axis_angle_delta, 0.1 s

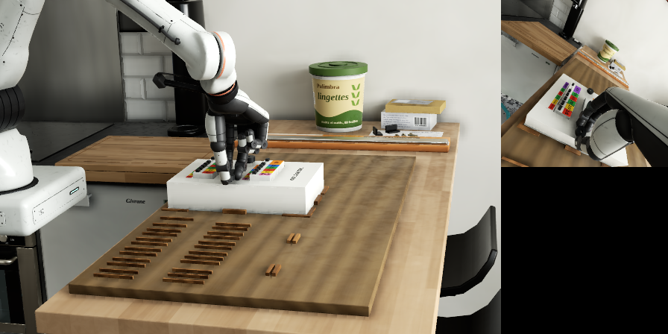R 577 33 100, -3 -1 -100, 12 99 -1, 17, tips 20 47 177, 35 86 179, 8 85 178, -14 57 90, -30 57 81. Base. Camera 1034 -1577 544, -24 94 -25, 97 24 -4

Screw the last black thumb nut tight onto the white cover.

position: -0.1 0.0 0.0; rotation: 0.00 -0.04 -1.00 26.0; gripper: 0.3; thumb: 0.3 1.6 -0.4; index: -0.2 -0.9 -0.3; middle: 0.0 -0.6 -0.3; ring: 0.0 0.1 -0.4; little: 0.1 0.1 -0.3
base: 0.0 0.0 0.0
